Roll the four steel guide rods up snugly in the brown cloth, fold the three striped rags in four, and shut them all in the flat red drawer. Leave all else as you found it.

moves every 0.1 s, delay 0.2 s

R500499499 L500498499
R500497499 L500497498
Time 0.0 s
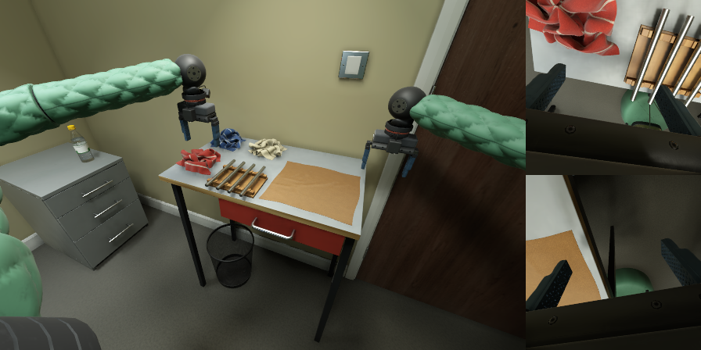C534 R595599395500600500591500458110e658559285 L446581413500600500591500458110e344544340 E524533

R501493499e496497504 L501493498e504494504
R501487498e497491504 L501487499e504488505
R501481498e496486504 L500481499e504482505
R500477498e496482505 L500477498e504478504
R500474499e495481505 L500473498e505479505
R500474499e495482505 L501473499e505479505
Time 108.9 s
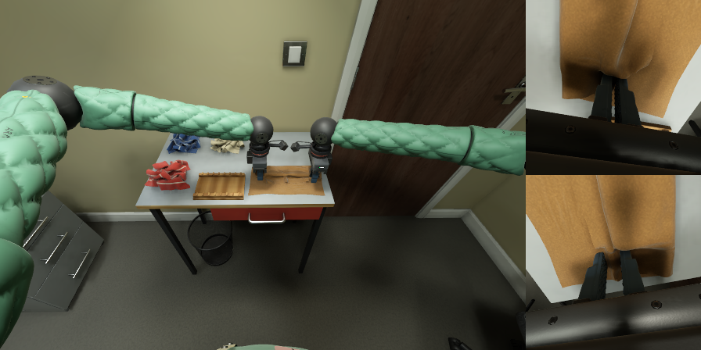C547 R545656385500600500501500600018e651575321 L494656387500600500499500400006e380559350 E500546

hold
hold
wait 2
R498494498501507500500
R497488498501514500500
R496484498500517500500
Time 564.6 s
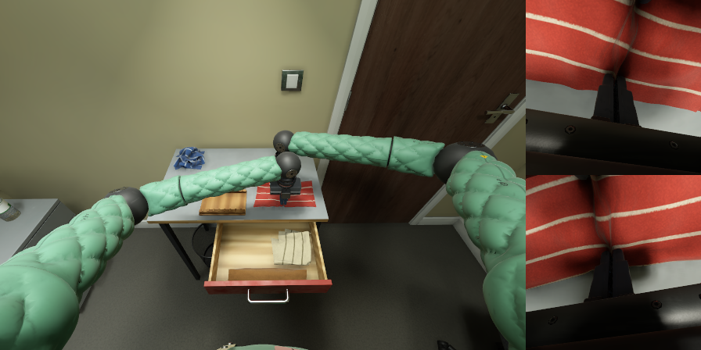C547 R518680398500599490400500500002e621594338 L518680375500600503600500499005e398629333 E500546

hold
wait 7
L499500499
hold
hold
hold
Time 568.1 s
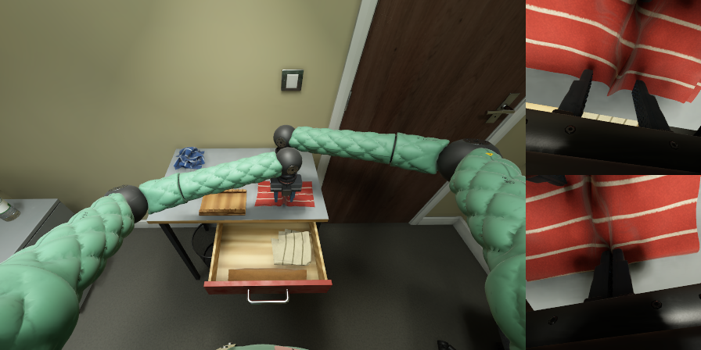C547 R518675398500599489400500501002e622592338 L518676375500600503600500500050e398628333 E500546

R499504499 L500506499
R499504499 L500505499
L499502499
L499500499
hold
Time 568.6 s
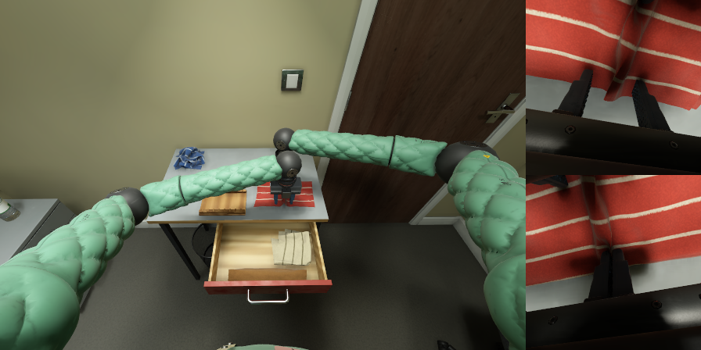C547 R518678398500599489400500501002e622593338 L518679375500600503600500500050e398629333 E500546

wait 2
L499500499
L499501499
L499502499
L499503499
L499503499
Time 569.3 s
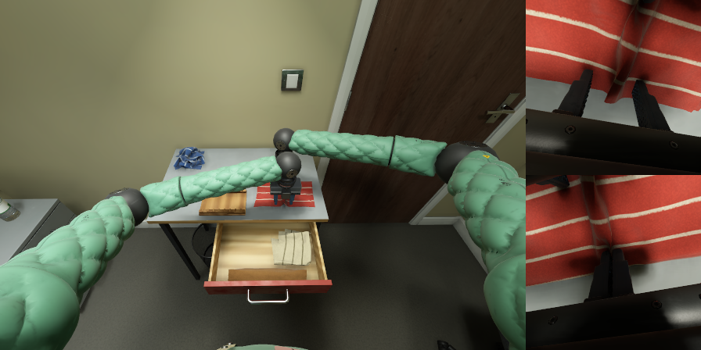C547 R518678398500599489400500501002e622593338 L518680375500600503600500500050e398630332 E500546

R499499499 L499504499
L499503499
L499503499500500500490
L499503499500500500490
L499502499500500500490
hold
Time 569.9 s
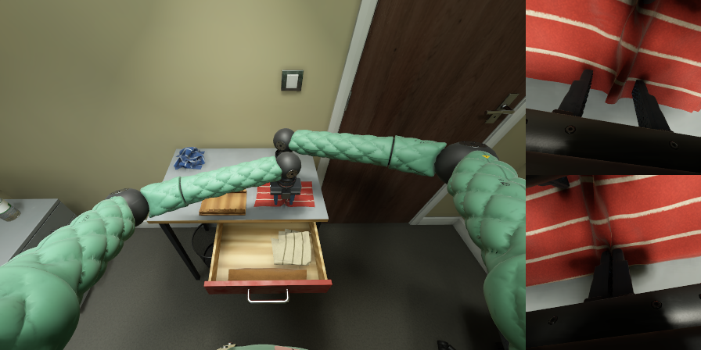C547 R518678398500599489400500501002e622593338 L518680375500600503600500500050e398630333 E500546

L499502499500500500495
hold
L499502499500500500492
hold
L499502499501500500492
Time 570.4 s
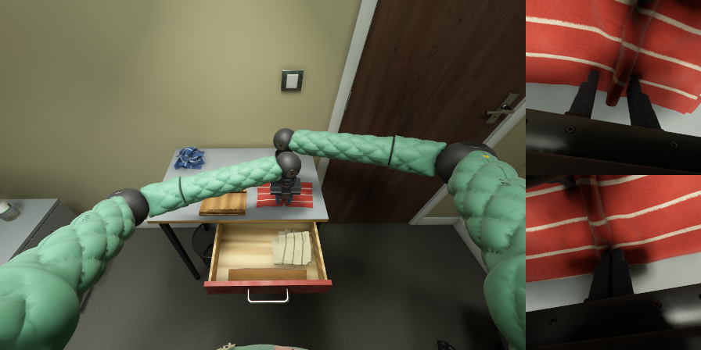C547 R518678398500599489400500501002e622593338 L518680375500600503600500500028e398630333 E500546

hold
L499503499500500500493
hold
L499502499500500500493
L499502499500500500493
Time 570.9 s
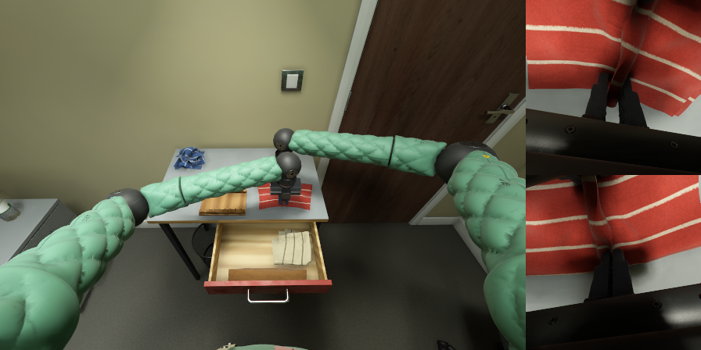C547 R518678398500599489400500501002e622593338 L518680375500600503600500500014e399630333 E500546

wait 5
L498503499
hold
hold
L498502499
hold
hold
hold
hold
L498503499
hold
hold
L498502499
hold
hold
hold
L498503499
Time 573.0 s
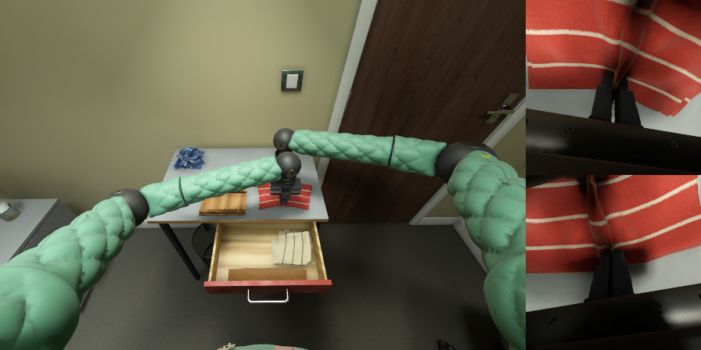C547 R518678398500599489400500501002e622593338 L518680375500600503600500500006e398630332 E500546

hold
hold
L498502499
hold
hold
hold
L498503499
hold
hold
L498502499
hold
hold
hold
L498503499
hold
hold
L498502499
hold
hold
hold
hold
L499503499
hold
hold
L498502499
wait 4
L498503499
hold
hold
R499495499 L498498499
R499491499500499500500 L498494498
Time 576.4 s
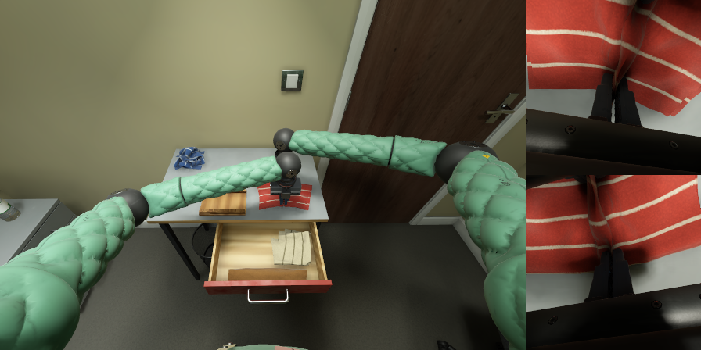C547 R518678398500599489400500501002e622593338 L518680375500600503600500500006e398630332 E500546

R499489499 L499490499501499500495
R499489498 L499487499
R500486498501500500500e498494503 L500484499501500500500
R500483498 L500483499501500500500
R500481499501500500500 L499481499502500500500
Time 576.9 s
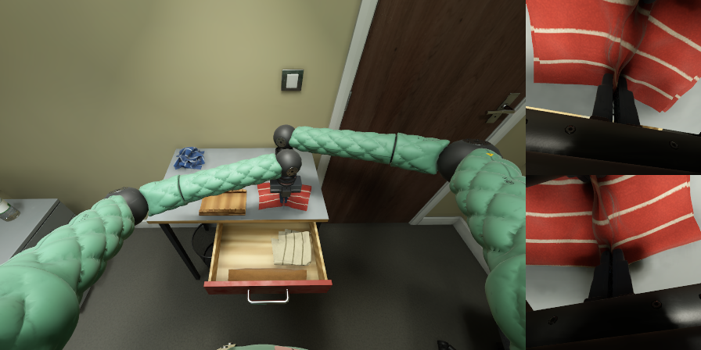C547 R518673398500600490400500500002e623590338 L518675375500600504600500500004e398629333 E500546

R499482499502500500500 L499482498
R499481499 L499481499501500500500
R499482499501500500500 L499482499501500500500
R499489499501500500500 L499488499
R499496499 L499496499501500500500
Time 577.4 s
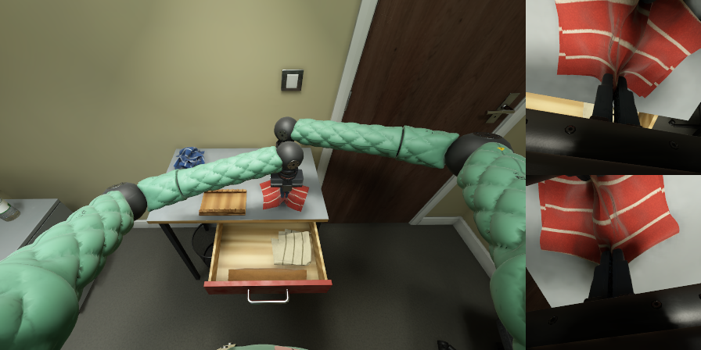C547 R518664398500600493400500500002e625586338 L517666375500600506600500500004e398626335 E500546

hold
hold
hold
hold
R499487497501500500500 L500486497501500500500
R499475495502500500500 L500475495502501500500e501490507
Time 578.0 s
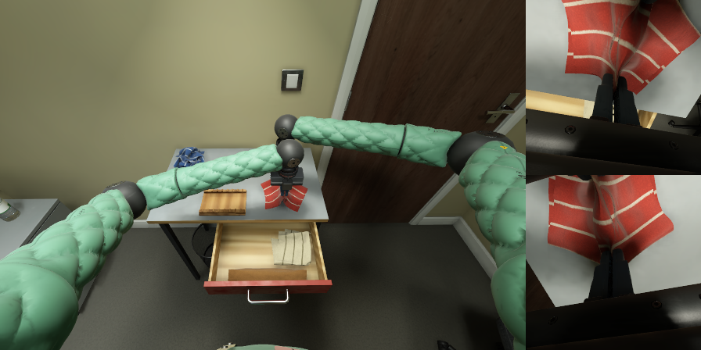C547 R518663398500600493400500500002e625586338 L517666375500600507600500500004e398625335 E500546

R499469494503500500500 L500470494502501500500e500487508
R498472492502500499500 L499471492502500500500
R498476487502500499500 L498474488503500500500
R497479482503500500500 L497479482503500500500
R497482479503500500500e505492498 L497482479503500500500e493488505
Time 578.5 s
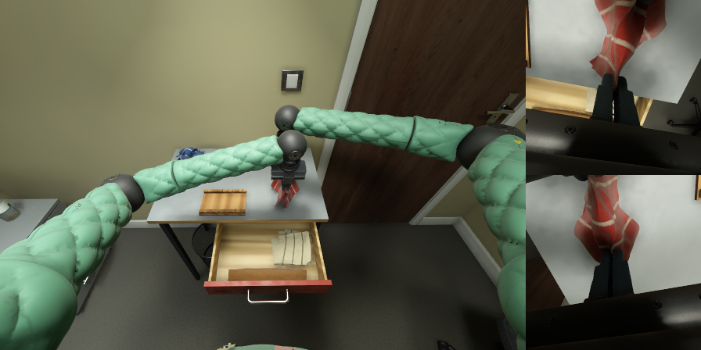C547 R517650394500600497400500500002e629580337 L517652371500599512600500500004e397620338 E500546

R497483478503500499500 L497483478503500499500e490478509
R496488476503500497500 L496488476503500497500e487486503
R495495474503500495500 L495496473502500495500e486503493
R495498472502500494500 L495499472502500494500
R495499472502500494500 L495499473502500494500
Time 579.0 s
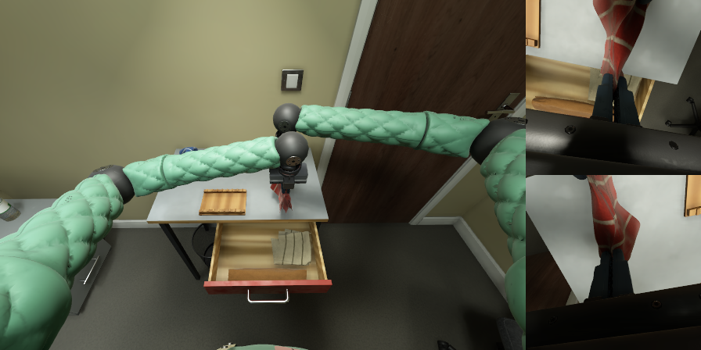C547 R516643382504600504400504500002e631576337 L516646359504598517600496500004e391615339 E500546

R495500472502500494500 L496499473502500494500
R496500472502500493500 L496500472502500493500
R495503474502500493500 L495503474502500493500
R493508475502499493500 L494508474502500494500
R493511477502499494500 L493510476502500494500e482511483
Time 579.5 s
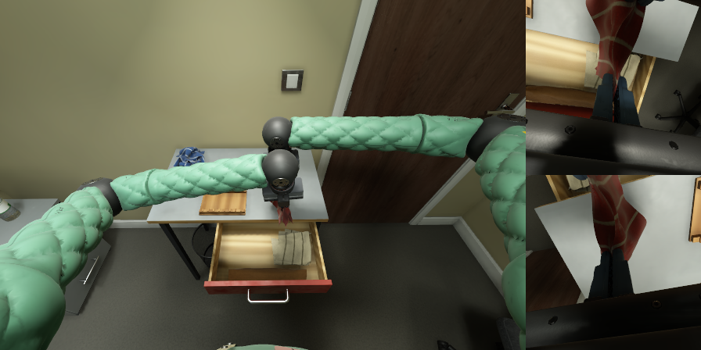C547 R514644368515599508401515501002e628576339 L514647345515597521599484500004e383622332 E500546

R493511476503499494500 L493511476503499493500e481511481
R494511476503500493500 L494511476503499493500
R494512476502500493500 L495512475502500493500
R494519481501500493500 L494519480501500493500e482523468
R495526486500500493500 L495527485500500493500
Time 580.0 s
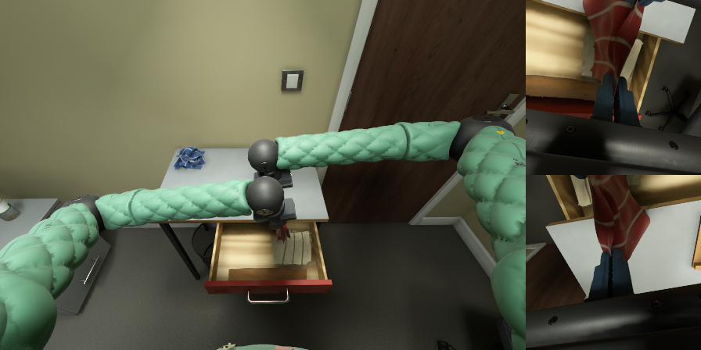C547 R511651356526596512404526500002e620579343 L511653333526593525596473500004e375629322 E500546

R496531488500500493500 L495531488500500493500
R497530490501500493500 L496529490501500493500
R496527492501499494500 L496527492501500494500
R496524496500499496500 L496525495500500495500
R496522498500500497500 L495523498500500496500e486503483
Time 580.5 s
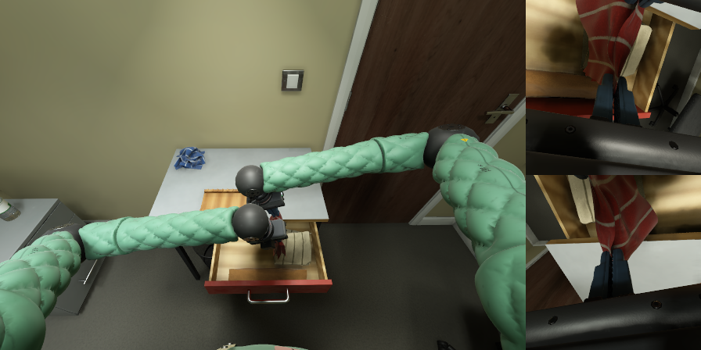C547 R509666350538592512408538500002e610588347 L509668327537589526592462499004e365639305 E500546

R495521498500500497500 L495521498500500497500e488501487
R491518499 L492518499500500498500e487499488
R488514500501500499500 L488515499e486497489
R487512500501500500500e483507504 L486512499e486495490
R485512499 L485512499e485494489
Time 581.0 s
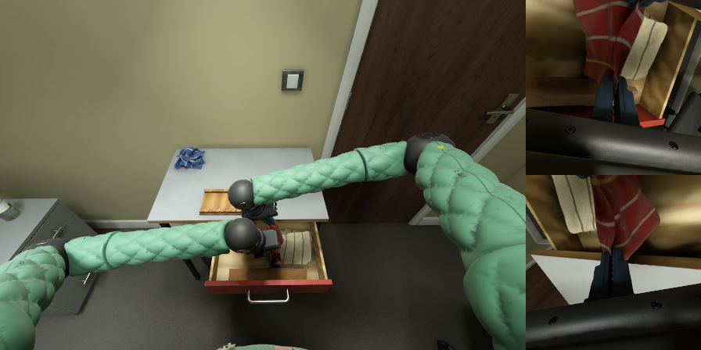C547 R504677350542590512409542500002e602594348 L504679327541588525591458500004e358640298 E500546

R480510499 L480511499e482491488
R475510499 L474510499e476487485
R472510499 L472509499e475486484
R474508499 L474508499e478486486
R484505499 L484505499e486490492
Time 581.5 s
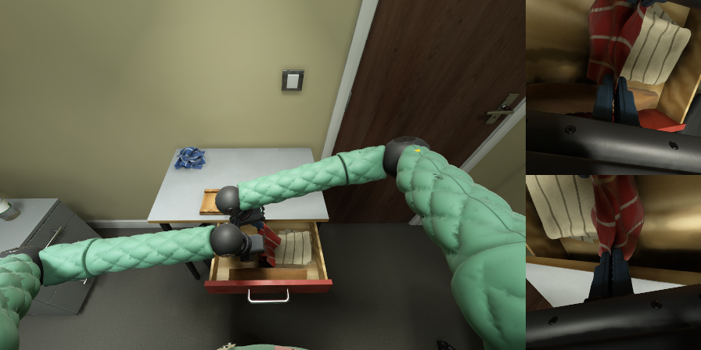C547 R493684350542590512409542500002e590599350 L493686327541588525591457500004e347635290 E500546

R495501500
hold
hold
R501498499
hold
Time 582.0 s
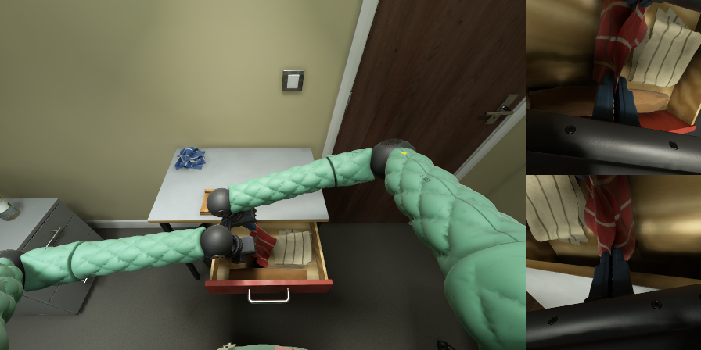C547 R488685350542590512409542500002e586600351 L489688327541588525591458500004e344633287 E500546

hold
L501498498
hold
hold
hold
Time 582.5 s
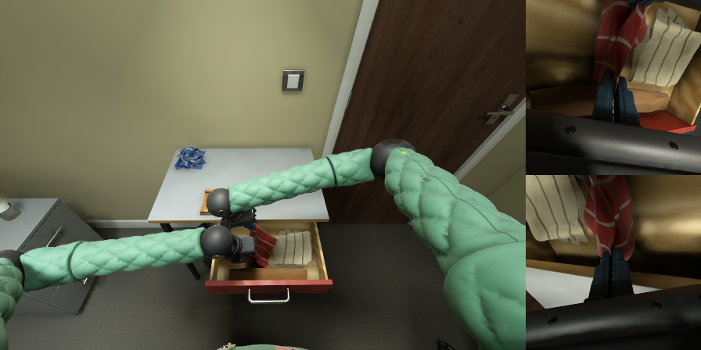C547 R488685350542590512409542500002e586600351 L489687327541588525591458500004e344633287 E500546

L501499499
R498501499 L498501499
R492504499 L492503499
R488506500 L487505499501500501500
R487506500500500501500 L486506499
R487506500 L487507499500500501500
